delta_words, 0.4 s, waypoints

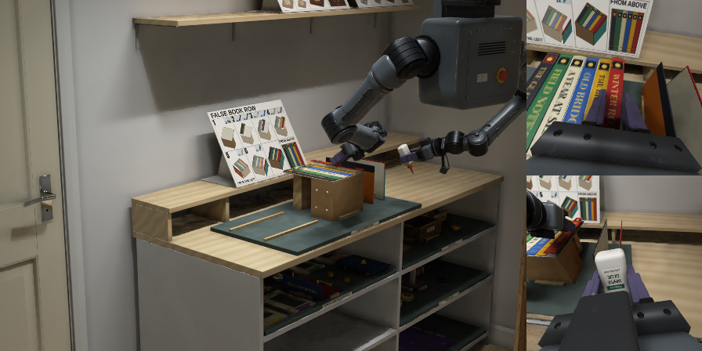R 545 703 3110, -76 37 54, 52 -16 84, 43. L 280 717 3102, -62 61 49, 66 7 75, 30. Base. Camera 911, 0 24 97, 100 0 0

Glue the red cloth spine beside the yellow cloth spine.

R up 1 close 4 L right 1 down 4 tipaway 0 close 3 B500500500
